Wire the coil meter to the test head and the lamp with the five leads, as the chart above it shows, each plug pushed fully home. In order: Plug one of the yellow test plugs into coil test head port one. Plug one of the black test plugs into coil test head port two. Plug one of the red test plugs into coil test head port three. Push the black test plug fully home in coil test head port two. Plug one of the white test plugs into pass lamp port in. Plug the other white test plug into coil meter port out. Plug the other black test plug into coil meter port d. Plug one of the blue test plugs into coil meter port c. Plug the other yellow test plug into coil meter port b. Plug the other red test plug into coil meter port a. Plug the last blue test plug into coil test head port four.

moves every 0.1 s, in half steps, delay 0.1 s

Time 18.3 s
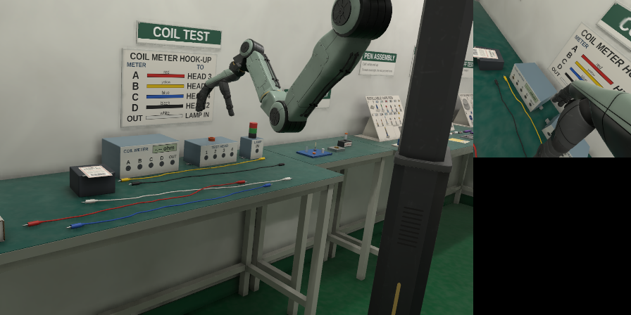C515 R484563666500600500409500541115t519487648i527625649m505626650r484626645e545553594

hold
Rm500498500
Ri497500500m500477498r500488501
Ri495500500m501448482r500451492
Ri493500499m502437455r502431465
Rm502456451r503443438
Rm502482467r504475447
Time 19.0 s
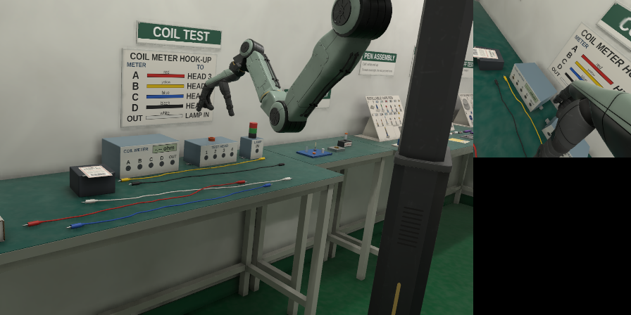C515 R484563666500600500409500541091t519487648i522623649m506570628r483573634e545553594

Rm501496487
Rm500498492r500500492
Rm500500494
B504500498
B513500492
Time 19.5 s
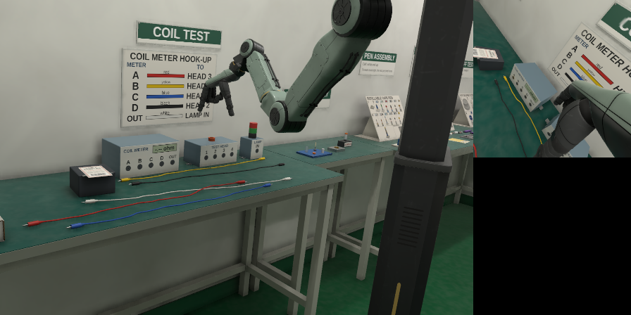C515 R484563666500600500409500541080t520487647i520621650m508552591r487548580e545553594

B525500483
B536499475
R494506505 B545499469
B551498467
R501500501 B554498465
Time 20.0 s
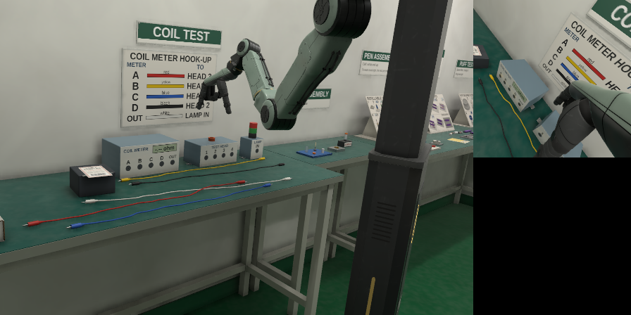C515 R481563680500600500412500548081t520487647i520621650m508553590r487548580e536553604

B554498465
B551498467
B544499471
B535499478
B524499484
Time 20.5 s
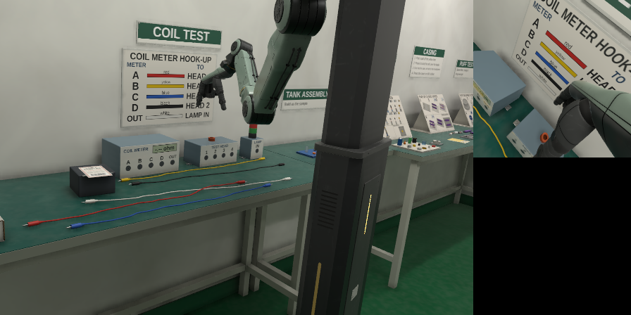C515 R477563707500600500419500558081t520487647i520621650m508553590r487548580e522553624

R502496494 B512500492
hold
hold
R501498498
hold
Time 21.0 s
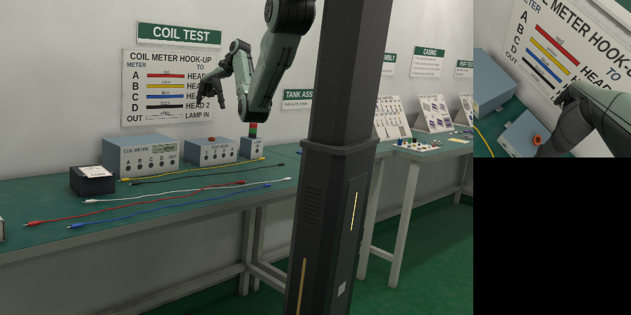C515 R477563712500600500421500561081t520487647i520621650m508553590r487548580e519553628

hold
hold
hold
R513494503499508502500t500501500i499500500
R524488509497518503500t500504501i500497500
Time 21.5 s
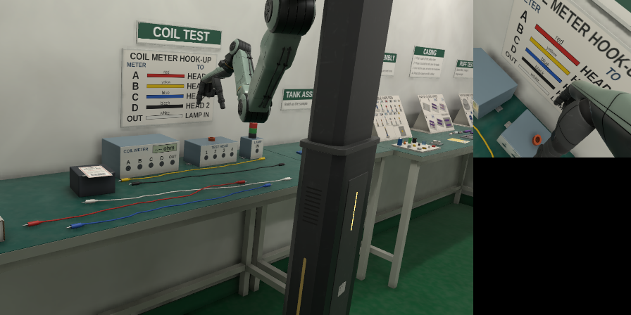C515 R477563713500600500421500561081t520487647i520621650m508553590r487548580e519553628

R534484515495526503500t500507501i500496500
R543480517493532505500t500508501i500496500
R547480518494534508500t500506500i500495500
R549482519494536508500t500505500i500495500
R547484518495536506500t500505500i500496500
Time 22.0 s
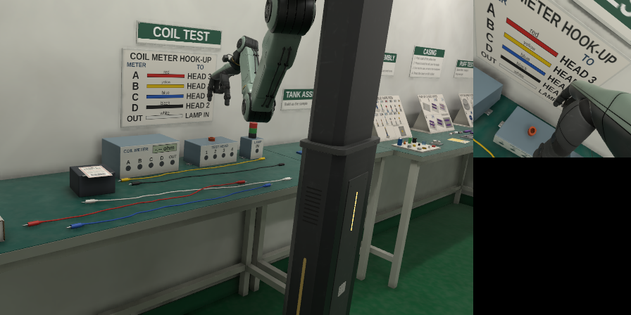C515 R486558716494600496438500579068t520496649i519614650m508553590r487548580e523553630

R547488518497534507500t500505500i500496500
R547494518497534507500t500505500i500496500
R547496518497536507500t500505500i500496500
R547498518498536509500t500505500i500496500
R547500518498536509500t500505500i500496500
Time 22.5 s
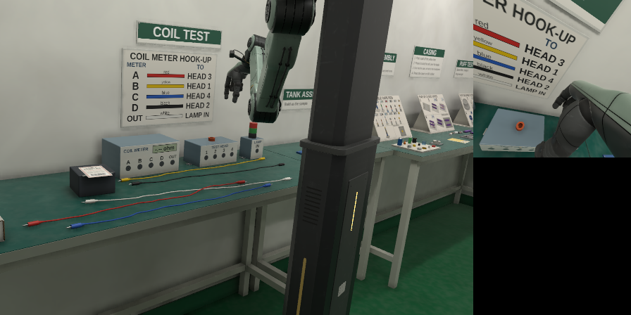C515 R499556721485599495469500595057t520504649i520607650m508553590r487548580e528553630

R547500518499536507500t500505500i500496500
R547500518499536507500t500504499i500495498
R547500518501534508500t500504496i500495495
R547500518501534508500t500505493i500495492
R546502516501536508500t499504493i500496492
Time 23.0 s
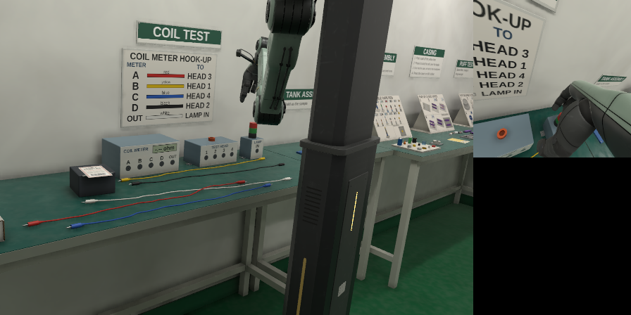C515 R512555727475597501502500600045t520512647i520599648m508553590r487548580e532554629

R546502516501536508500i501496492
R546504516504536508500t501504492i502496492
R546512516504536508500t502506490i502496492
R547532518505536507500t502505491i501496494
R546554516505536507500t501504494i500496497
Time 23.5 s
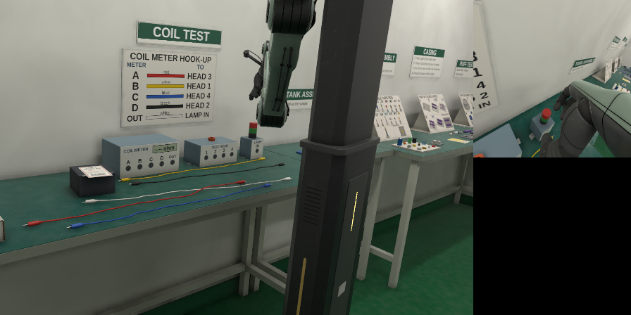C515 R525557732469594512536500593033t521520634i522591633m508553590r487548580e535556627

R540576514503532505500t500504497i500496499
R536594513503528505500i501495500
R531602512505524504500t501503500i501495500
R527606511505522504500t501502500i501495500
R525606510505522504500t500504500i500495500
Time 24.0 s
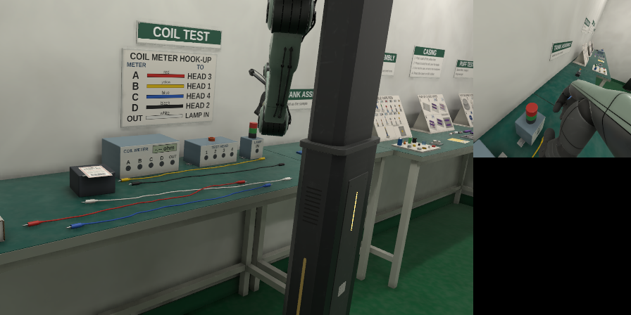C515 R536578737468592524561501579024t522525629i523584630m508553590r487548580e536562618

R525604507506522502500t500504500i500495500
R523604506506520502500t500504500i500495500
R522598508503518503500t500504500i501495500
R518586507503514503500t500504500i501495500
R512568504504510501500t500504500i501495500
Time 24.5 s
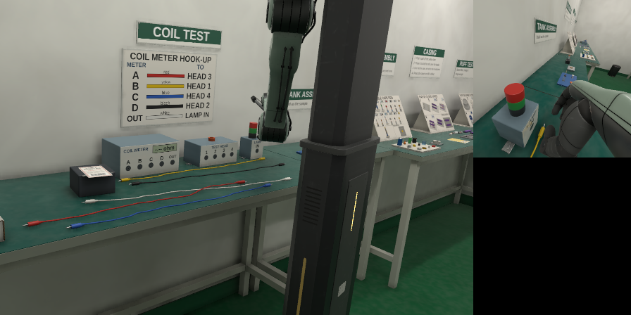C515 R543606740470590532575501566014t522531629i524576631m508553590r487548580e536565613

R504548501503506500500t500504500i500495500
R500530500t500504500i500495500
R500516500t500504500i500495500
R500510500t500504500i501495500
Rt500504500i501495500
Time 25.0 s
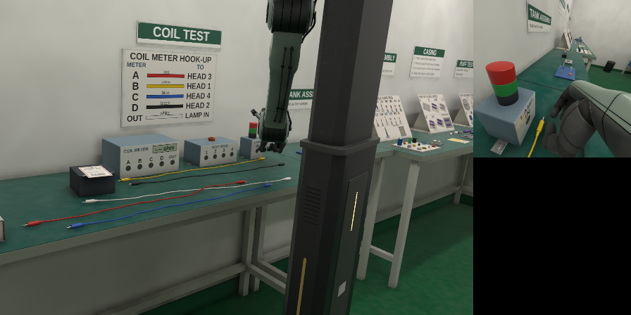C515 R544618741471589536578500563004t522537629i524568631m508553589r487548580e536566612

Rt500504500i501496500
Rt500505500i500497500
Rt500505500
R497502503t500505500
R485510519t500505500
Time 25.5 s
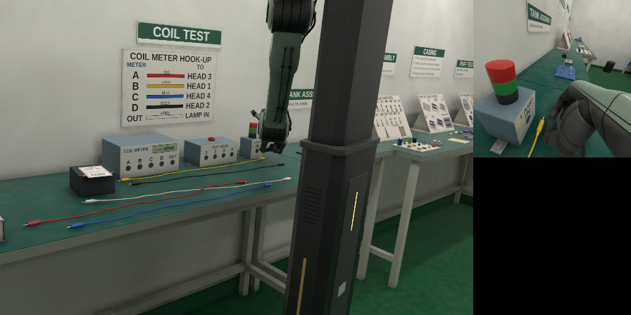C515 R544618741471589536578500563000t522544629i525563631m508553589r487548580e536566612

R472518534t500502499
R470532537t500502498i500497498m500500499r500500499
R475542531m500500496r500500497
R486538514r500500496
R497528500m500500496r500500496
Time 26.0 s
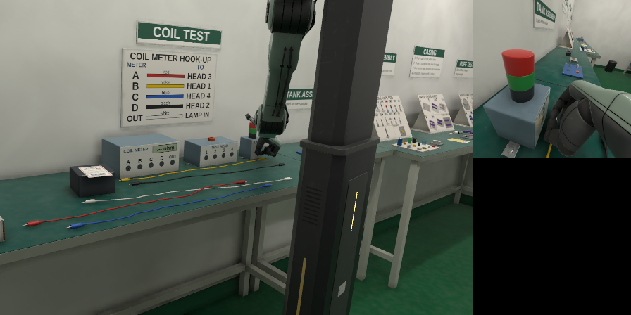C515 R539625748471589535578500563000t522547629i525562631m508553588r487548579e534560621

R508516491m500500497r500501497
R510504488i500498499m500500497r500501498
R513502484
R514504483r500500499
R514506483t500505498i501496498
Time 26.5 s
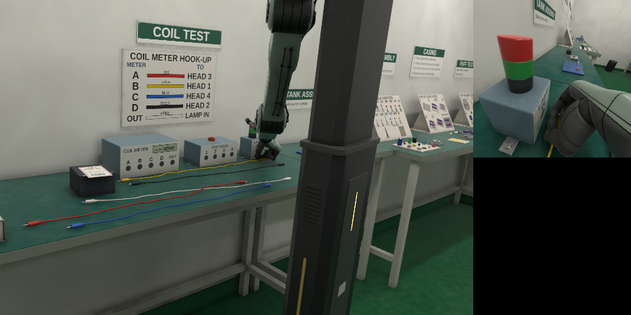C515 R540628747471589536578500563000t523547628i525562631m508553583r487549574e534560620

R514508483t500504499i501497498m500500498r500501498
R515510481t500506498i501494497r500501498
R515510481t499507497i501493496m500500497r500501497
R515512481t499507497m500500497r500501497
R513500487m500500497r500501497
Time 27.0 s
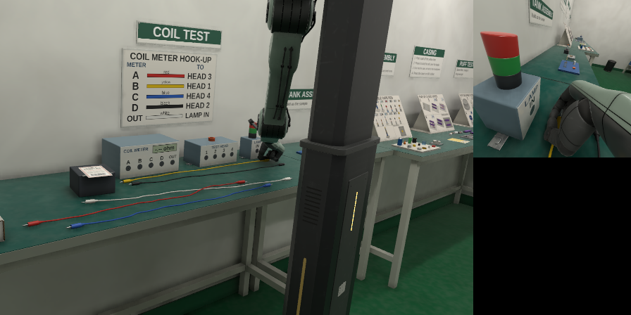C515 R543629743471589535578500563000t523547628i525562630m508553580r487550571e536564616

R514500486m500501497
R513498487
R513500484r499500499
R511498486
R508488491
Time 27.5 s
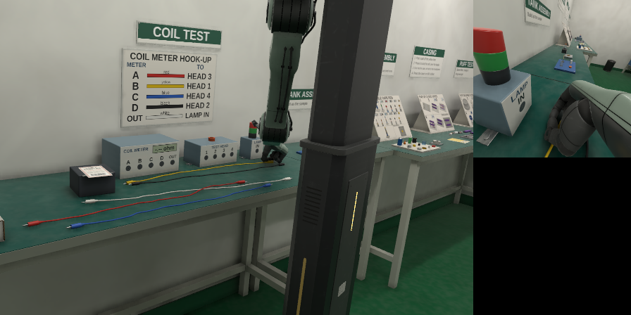C515 R547629739471589536578500563000t523547628i525562630m508554576r486551568e537566612

R504474495
R503464497
R501458498t500505498i501495498m500501498r500501499
R500472500t500501499i500499499m500500499
Rm500499502r501499502
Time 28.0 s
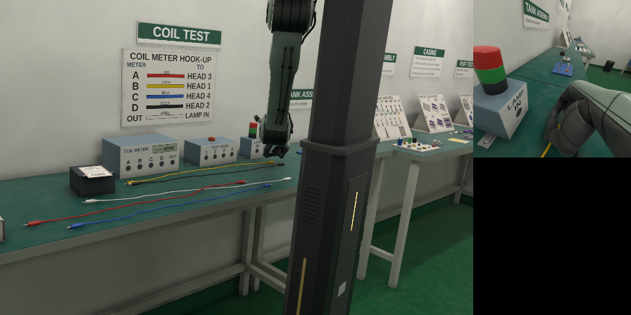C515 R548622737471589536578500563000t522547628i525562631m508554576r486552567e537567609

R499500502t500501499m500499505r501498504
Rt500501499m500499505r500498504
Rr500499503
Rm500500502
R500498497498504499500t500499500i500501500m500500502r500500502
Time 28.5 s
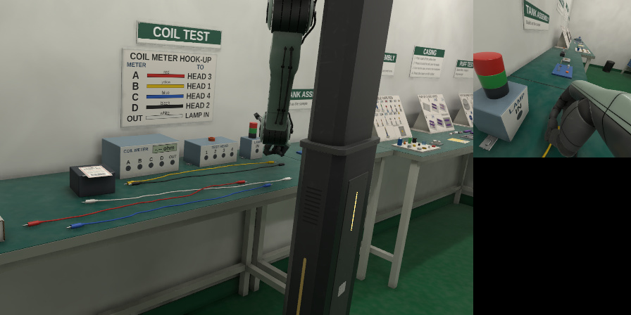C515 R548621738471589536578500563000t522547628i525562630m508553580r486550571e537567609

R502498494495512496500t500492501i499510501m500499504r500499504
R500500490492518494500t500485502i498516500m500498505r500499506
R498500486489524494500t500484501i497520500m500498505r500499506
R501500483488530493500t500489501m500501505
R501500483486532492500t500494500i499507500
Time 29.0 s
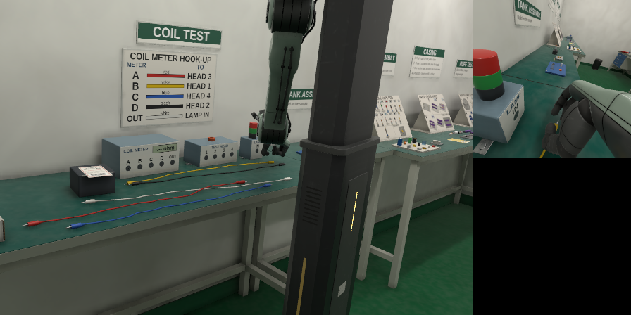C515 R549621735479592534585500552013t522533629i523579631m508551586r487548578e535567610

R501500483483532492500t500498499i500501500
R503498484484532495500
R501500483484530495500
R501500483483530496500
R501500486484526497500
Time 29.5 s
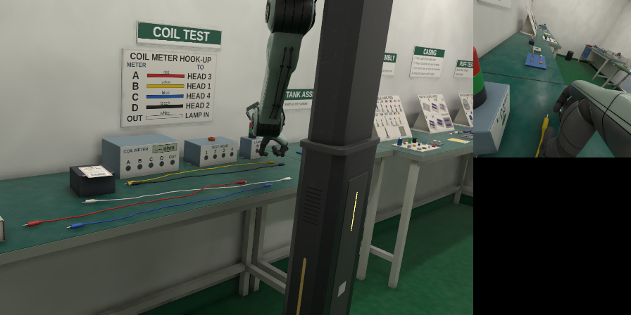C515 R550621730493596526597500525022t522528629i522585631m508552590r486548580e530562618

R502500488488522498500
R502500491491516498500
R499498494493510499500
R498498496494506501500
R498498499497504500500
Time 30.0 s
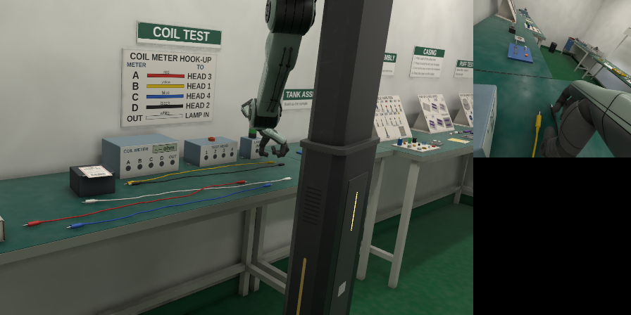C515 R550621727499599517600500506022t522528629i522585631m508552590r486548580e528556626

hold
hold
R501500498
hold
R500500500
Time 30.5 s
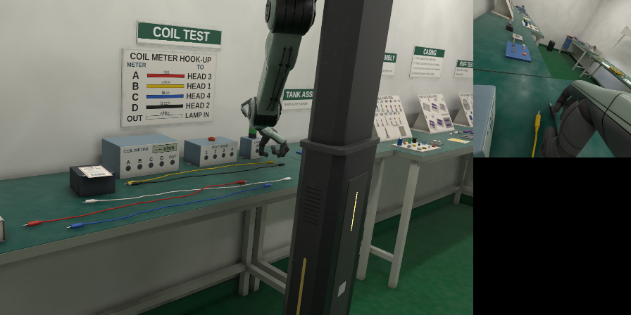C515 R550621727499599516600500504022t522528629i522585631m508552590r486548580e528555627

hold
R500498500e500512500
Re500524497
Re500530497
R500500500e500530500
Re500528500
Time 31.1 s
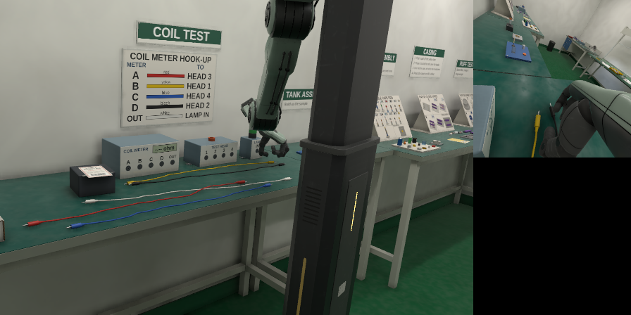C515 R550620727499599516600500504022t522528629i522585631m508552590r486548580e528560626

R500500500e500520500
Re500510500
hold
hold
R499504504503508500500t500501500i500499500
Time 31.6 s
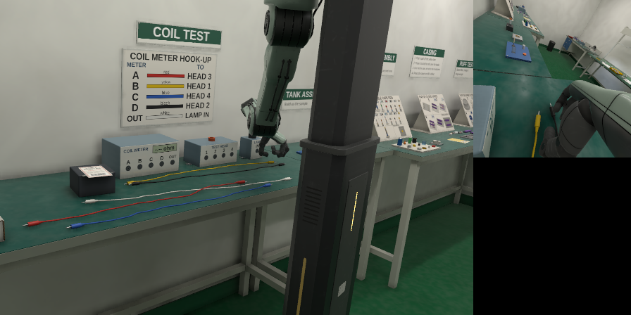C515 R550621727499599516600500505022t522528629i522585631m508552590r486548580e528564626

R497508510508516499500i500498499
R496510515513522500500t501504499i501496498m500500497r500500497
R496512517514526498500t500501500i500499500m499500500r500500501
R496512517514528498500i500501501m500500501r500500501
R497514516513526497500
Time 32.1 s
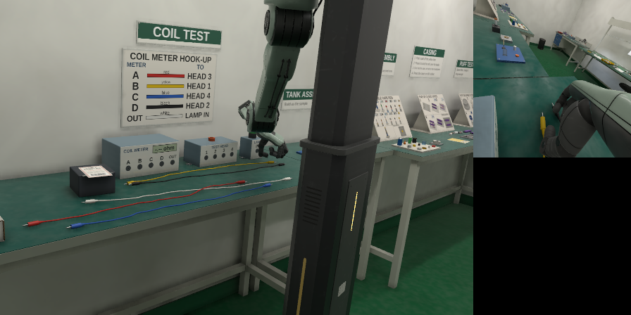C515 R550623730503597524599500489018t522530628i523582629m508552588r487548578e526560631

R499524514510520498500
R498532512508514499500
R499530504504508498500
R497522500501504498500
R498510499
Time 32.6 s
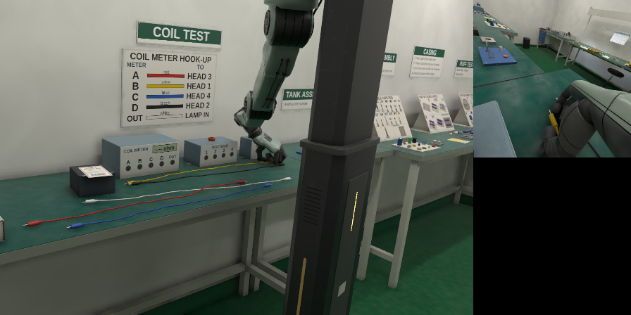C515 R550630734509595531596500472019t522529629i523583631m508552590r486548580e524551639

hold
Rt500499501
hold
Rt500501501i499499500
R498506499t500504501i500495501
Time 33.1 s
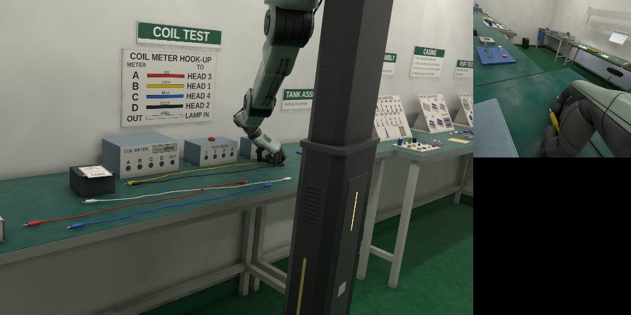C515 R550630734510594531596500471019t522530628i523583630m508552590r486548580e524550640

R498504499
R501502498t500504500i501495500
R501504498i501495500
Ri501495500
Rt500503500i500495500
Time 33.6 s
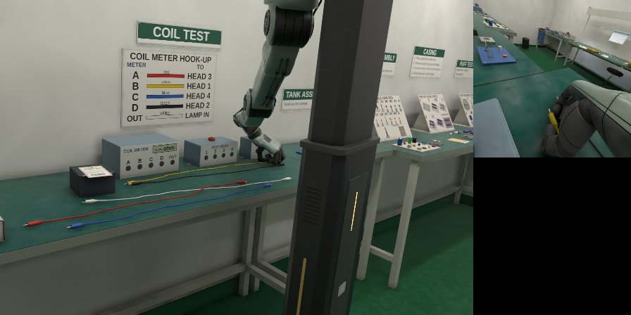C515 R549630734510594531596500471012t522533628i524577631m508552590r486548580e524550640

Rt500503500i500495500
R501502498t499500500i501495500
Rt500505498i501495497m500500498r500500499
Rt501511495i502491494m500499496r500500496
Rt502517493i503488492
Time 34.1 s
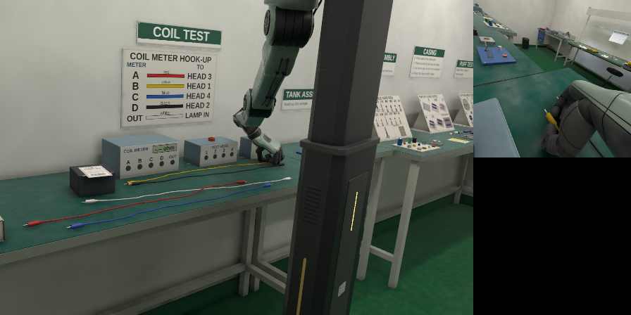C515 R549630734510595531596500471007t522535628i525570630m508552589r486548580e524550640

Rt501510496i501492496m500500496r500500496
Rt501507499i500493499m500500496r500500497
Rt500503500i499496500m500500496r500500497
R500496500m500500496r500501497
R498492499t501505498i501495497m500500496r500501497
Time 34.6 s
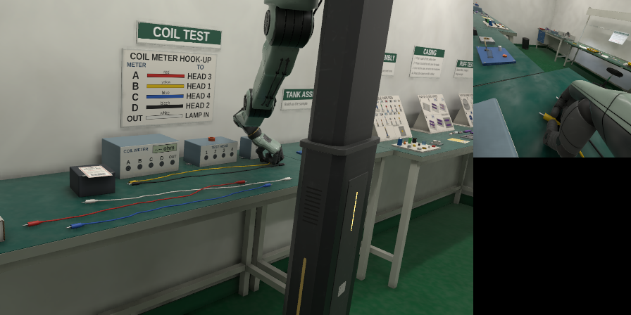C515 R550630734510595531596500471000t522542627i525567629m508552582r487548573e524550640

R500488500t501504498m500500496r500501497
R500484500t501506498i501493497r500501497
R500478500m500501498
R500474500t501507498r500501498
R500474500i501493497m500502499r500502499
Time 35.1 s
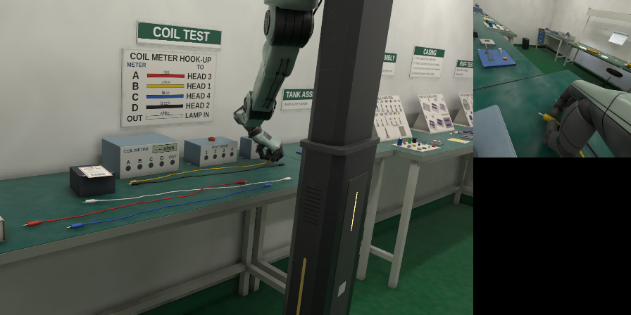C515 R550626734510595531596500471000t522542628i525566630m508552577r486550569e524552638

R501478498
R500486500
hold
hold
hold
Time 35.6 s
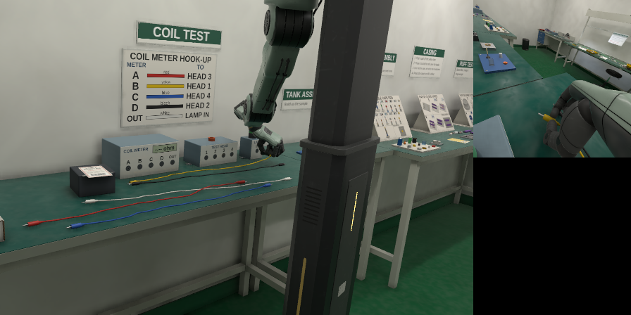C515 R550621734510595531596500471000t522542628i525566631m508554576r486552568e524554637

R489488488500494500500
R476476476500486500500
R465480464499480502500t502509497i502492496
R460488457499476502500t502510496i502490495
R453492450498474499500t502513494i502488493
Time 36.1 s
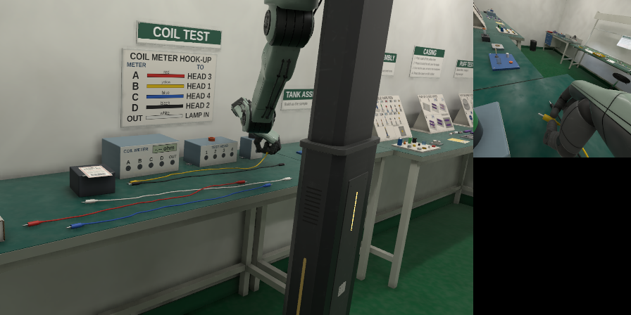C515 R544618728505595531598500482000t522542628i525566631m508554576r486552568e523562628

R446494443498470499500t503514493i503486492
R439496438497466500500t503516491i503485490
R438496437497464500500t503517491i503484490
R438496437497464500500
R438496437497464500500
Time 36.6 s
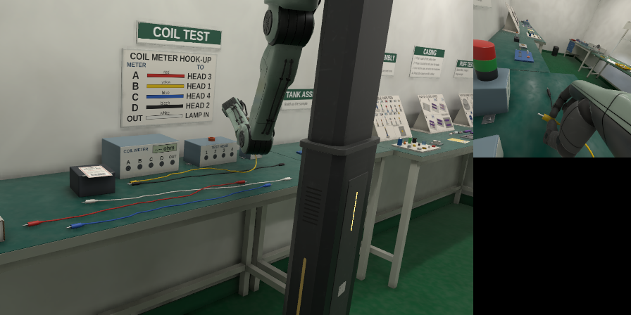C515 R528616712496595530599500513000t523542628i526566631m508554576r486552568e522576607

R438496437496464499500
R436496439496464499500
R436498439497466500500
R436498439497466500500
R438498440497466500500
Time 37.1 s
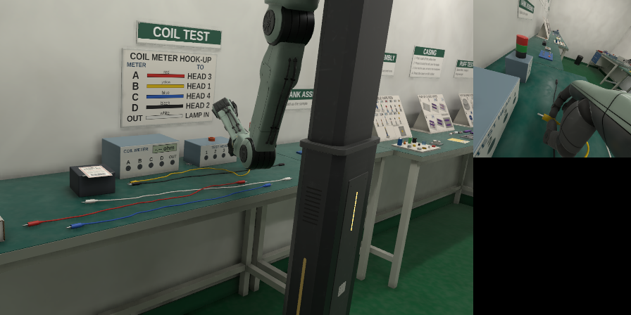C515 R510615694488596525589499545000t523542629i527566631m508554576r486552568e523583588

R439502445497466500500
R444510455497470500500
R453520470497476500500
R464526484499484502500
R478524498t503515491i501485490
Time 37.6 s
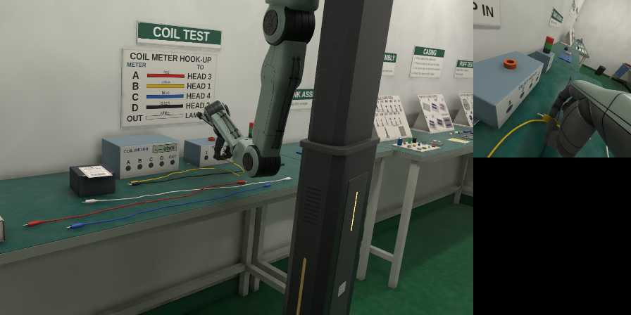C515 R495617682483597519574500567000t523542629i527566631m508554576r486552568e526586576

R490518502t503514493i501487492m500500499r500500499
R496512505500500500500t503509495i500491494
R499506502t503507497i501493496
Ri501493496
hold
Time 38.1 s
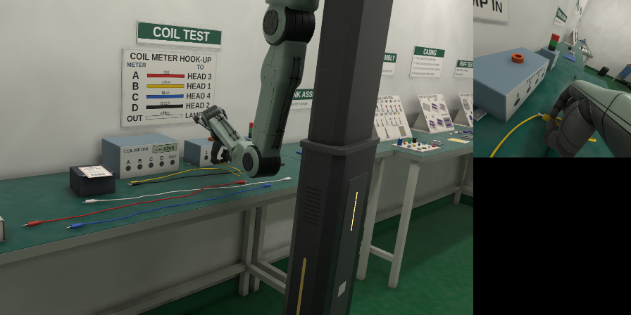C515 R493621683483597519573500568000t524542629i525566631m508554575r486552567e526586576

hold
R485500519
R470500535498500499500
R464500538t502509496
R469500532t502508496
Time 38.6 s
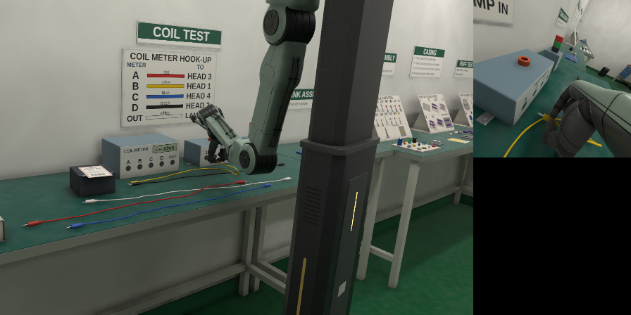C515 R489621687483597518573500568000t524542629i525566631m508554575r486552567e523585580

R478498524
R487498516
R492498509
R492498507
R492500507
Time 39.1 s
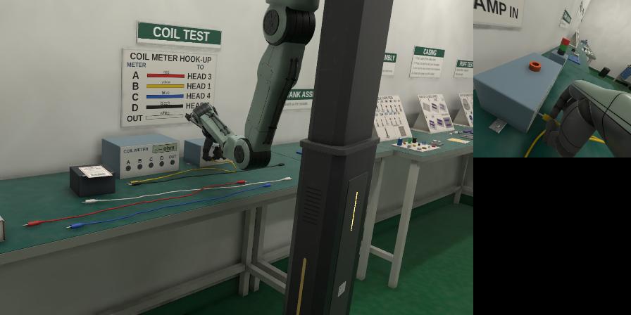C515 R484621692483597518573500568000t524542629i525566631m508554575r486552567e519583586

R495500506
R495498506
R492498507t502509496m500500501
R492500507t502511495i502491495
R491500508t502512494i502489494
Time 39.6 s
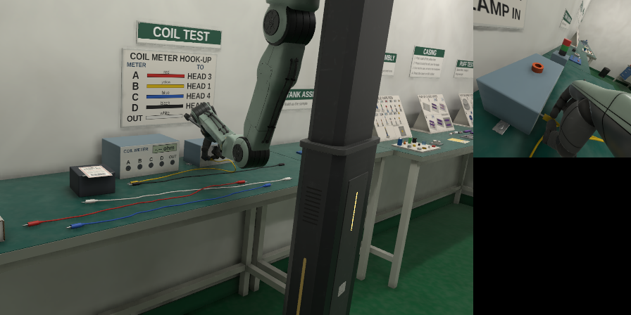C515 R483621694483597518573500568000t523542629i525566631m508554576r486552567e517583588

R491500508t503514493i503488493
R491500505t503515492i503486491
R489498507t503517491i502483489
R487498507i500482487
R487498507t505516491i502483489
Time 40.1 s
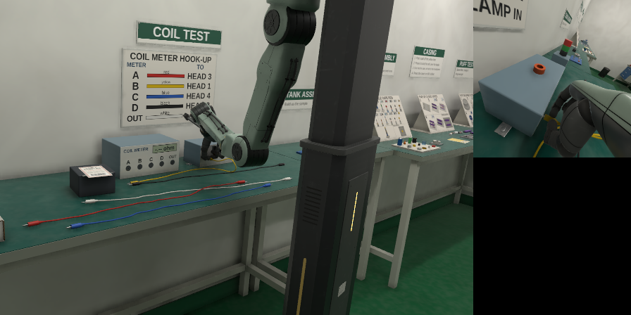C515 R482621695483597518574500568000t522543628i525567631m508554576r486552567e517582589

R485498506
R485498509
R485500509
R486500512
R491500511
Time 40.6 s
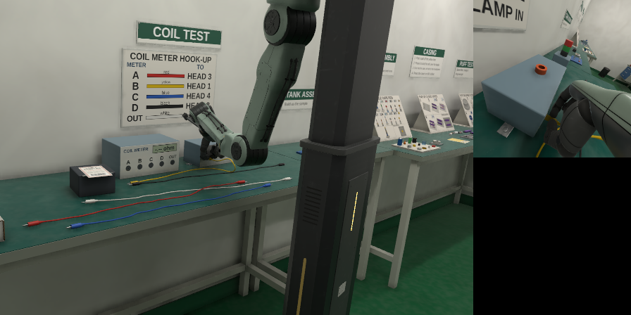C515 R481621696483597518574500568000t522543628i525567631m508554576r486552567e516582590

R491498508
hold
R495498503
R500500497
R504500495
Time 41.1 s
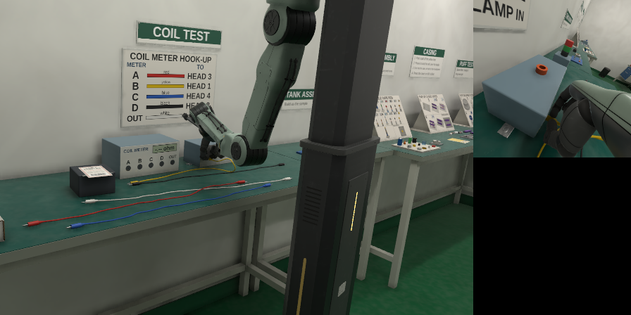C515 R481621696483597518573500568000t523543628i525566631m508554576r486552567e516582590

R506500492
hold
hold
hold
R500498500
R496498505t502512493i502487492
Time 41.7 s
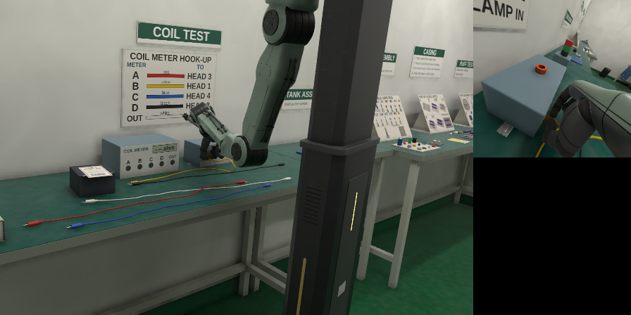C515 R481621695483597518573500568000t524543628i526566631m508554576r486552567e516582589

Rt501504498i500496498
R499500502t501500500i500501500
R500500500t501499500
R503498497i501501500
R511482493498502499500t500499500i500501500
